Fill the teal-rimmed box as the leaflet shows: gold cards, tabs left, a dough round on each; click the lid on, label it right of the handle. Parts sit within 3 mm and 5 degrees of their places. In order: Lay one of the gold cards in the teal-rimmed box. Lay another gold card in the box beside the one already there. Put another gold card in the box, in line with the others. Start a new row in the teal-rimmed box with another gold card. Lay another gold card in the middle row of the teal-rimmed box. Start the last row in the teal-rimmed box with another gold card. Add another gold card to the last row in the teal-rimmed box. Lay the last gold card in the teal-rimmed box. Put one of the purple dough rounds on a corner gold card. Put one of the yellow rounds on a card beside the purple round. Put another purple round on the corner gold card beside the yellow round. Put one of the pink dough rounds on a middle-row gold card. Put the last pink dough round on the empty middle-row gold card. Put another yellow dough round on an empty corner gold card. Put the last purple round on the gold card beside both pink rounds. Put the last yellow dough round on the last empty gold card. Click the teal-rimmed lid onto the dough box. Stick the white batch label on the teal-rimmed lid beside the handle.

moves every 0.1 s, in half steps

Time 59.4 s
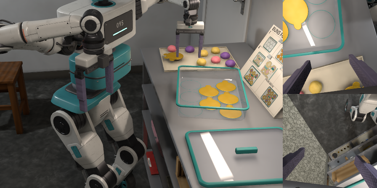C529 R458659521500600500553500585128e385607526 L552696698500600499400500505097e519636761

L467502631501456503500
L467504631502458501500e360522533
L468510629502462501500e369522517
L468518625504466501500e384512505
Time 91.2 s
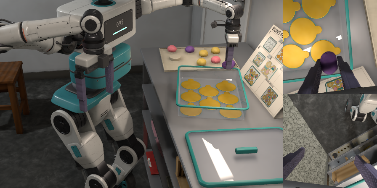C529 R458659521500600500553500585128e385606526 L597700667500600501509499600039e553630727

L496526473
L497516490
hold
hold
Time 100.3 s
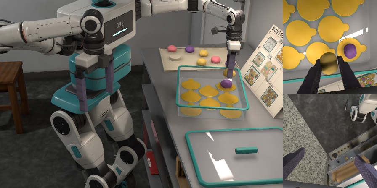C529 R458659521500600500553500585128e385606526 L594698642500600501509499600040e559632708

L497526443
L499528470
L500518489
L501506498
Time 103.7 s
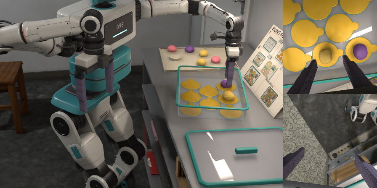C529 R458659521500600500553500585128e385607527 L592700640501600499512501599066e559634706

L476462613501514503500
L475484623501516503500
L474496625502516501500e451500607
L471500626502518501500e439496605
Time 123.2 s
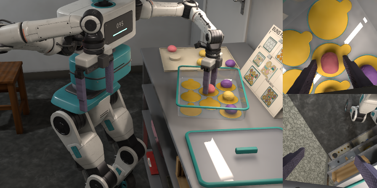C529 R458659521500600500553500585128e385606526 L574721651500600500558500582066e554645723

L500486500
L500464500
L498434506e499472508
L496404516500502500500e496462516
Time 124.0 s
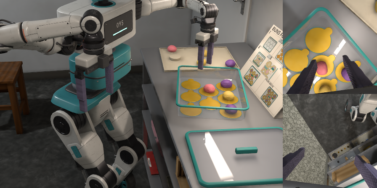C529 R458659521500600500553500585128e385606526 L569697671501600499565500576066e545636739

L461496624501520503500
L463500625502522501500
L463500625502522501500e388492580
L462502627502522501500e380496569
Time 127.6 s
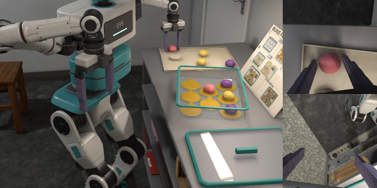C529 R458659521500600500553500585128e385606526 L539721770501600500595499531065e465639767

hold
hold
hold
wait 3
L500476500
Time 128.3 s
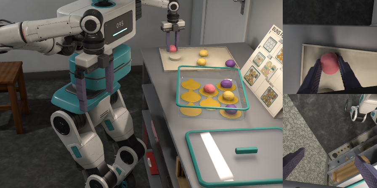C529 R458659521500600500553500585128e385606526 L539721770501600500595499531040e465639767

L501448498
L502418490e494480500
L505400476e499480502
Re500500500 L511412440e514480503
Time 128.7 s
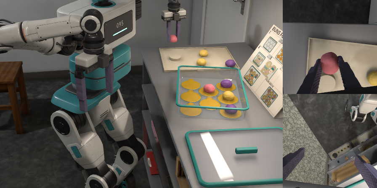C529 R458659521500600500553500585128e385606526 L540702766501600500595499531040e464635767

L521440403e534486507
L527468384e548496510
L528488376
L527498373
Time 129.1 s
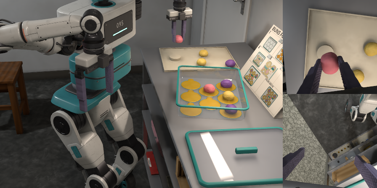C529 R458659521500600500553500585128e385606526 L545696741501600501595499531040e473633769

L527500373
L529500374e606506499
L528500376
L528500376
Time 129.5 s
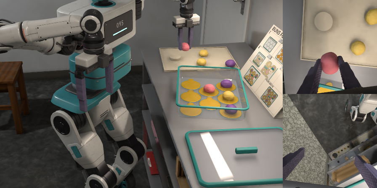C529 R458659521500600500553500585128e385606526 L551696713501600501595499531040e497633769

L527502373
L527500373
L528500376
L528500376
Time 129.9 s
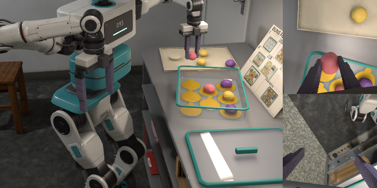C529 R458659521500600500553500585128e385606526 L557696686500600501595499531040e526634757

L528500376
L528500376
L528500376
L528500376e572502389
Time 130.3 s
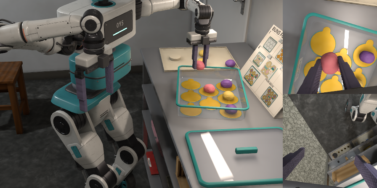C529 R458659521500600500553500585128e385606526 L563696658500600501595500531040e548637734

L528500376
L530504376
L528508382
L523516399
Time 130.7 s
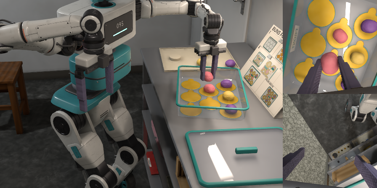C529 R458659521500600500553500585128e385606526 L568697634500600501595500531040e559637708

L520522422
L516528450
L509528473
L504516489
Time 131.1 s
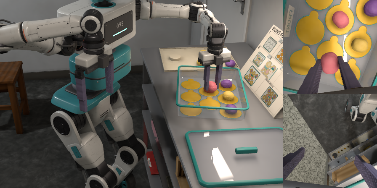C529 R458659521500600500553500585128e385606526 L571703622500600501595499531040e561640696

hold
L502500501
hold
hold
hold
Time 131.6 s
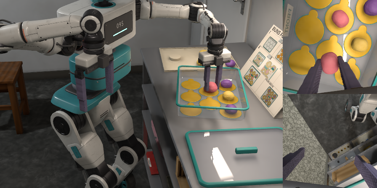C529 R458659521500600500553500585128e385606526 L571703622501600500595499531040e561640696

L500520500
L500540500499500502500
L500554500e498518499
L498558499e498518499
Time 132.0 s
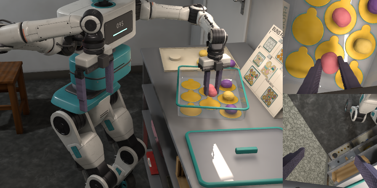C529 R458659521500600500553500585128e385606526 L571711622500600500595500531040e560643696

L497550501
L499536502
L500522500
L500516500
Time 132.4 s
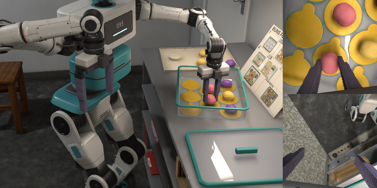C529 R458659521500600500553500585128e385606526 L571719622500600500595500531040e560647696

L500510500
L500504500
hold
L500500500
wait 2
L500500500500500500526
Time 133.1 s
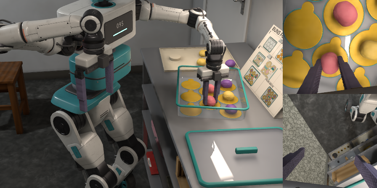C529 R458659521500600500553500585128e385606526 L571721622500600500595500531040e560647696

hold
hold
hold
hold
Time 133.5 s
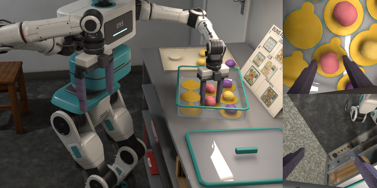C529 R458659521500600500553500585128e385606526 L571721622500600500595500531066e560647696

hold
L500496500
L500476500
L500450500
L501420507
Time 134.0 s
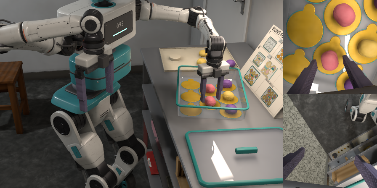C529 R458659521500600500553500585128e385606526 L571717622500600500595500531066e560645696

L502404522
L505418558e497458557
L507444595
L509470618
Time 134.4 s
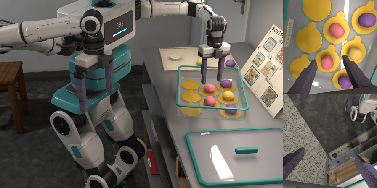C529 R458659521500600500553500585128e385607526 L572698634501600499595500531066e559637708

L511488625
L510498627
L510500627
L511502625
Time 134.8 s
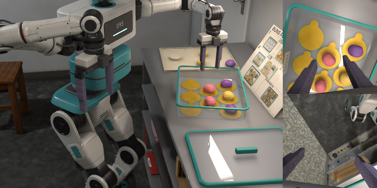C529 R458659521500600500553500585128e385607526 L575696661500600499595500531066e549637732

L509502624
L509500624
L511500625
L511500625
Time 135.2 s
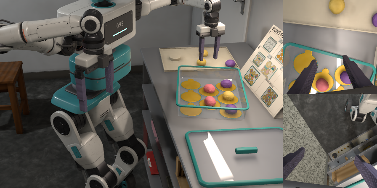C529 R458659521500600500553500585128e385607526 L577696689500600499595500531066e534636751

L511500625
L511500625
L511500625
L509502624e445496530
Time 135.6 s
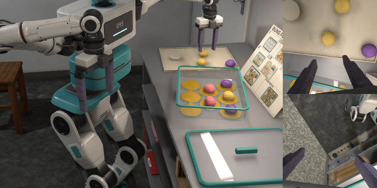C529 R458659521500600500553500585128e385607526 L579696717500600499595501531066e519633761

L509504624e452500522
L509510622e461500517
L510518616
L507528595
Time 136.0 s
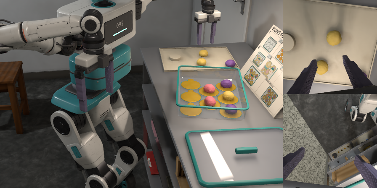C529 R458659521500600500553500585128e385606526 L581699743500600499595501531066e510633765

L506536571
L505538541
L503532519
L501518507
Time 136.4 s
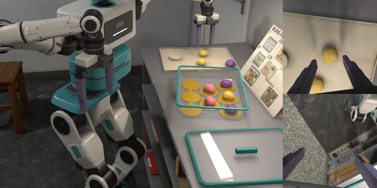C529 R458659521500600500553500585128e385606526 L582706754499600499595501531066e508632765

L499506502
hold
hold
L501532498
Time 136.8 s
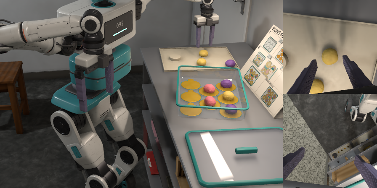C529 R458659521500600500553500585128e385606526 L582707754500600500595500531066e508632766

L501562498
L503558499
L501538498
L500522500
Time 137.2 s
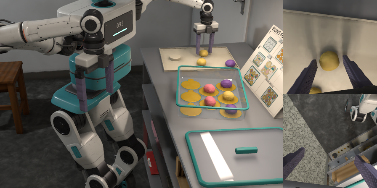C529 R458659521500600500553500585128e385606526 L582719754500600500595500531066e510633765

L500514500
L500510500
L500506500
hold
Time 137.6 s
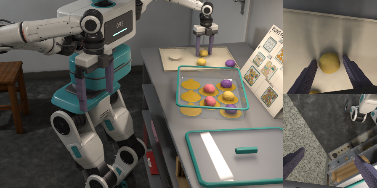C529 R458659521500600500553500585128e385606526 L582721754500600500595500531066e511633765

hold
L500500500500500500474
hold
hold
hold
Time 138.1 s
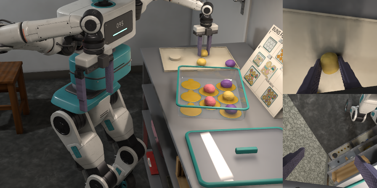C529 R458659521500600500553500585128e385606526 L582721754500600500595500531041e511633765

hold
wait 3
L500478500
L501450498
L497420492500498500500e487502506
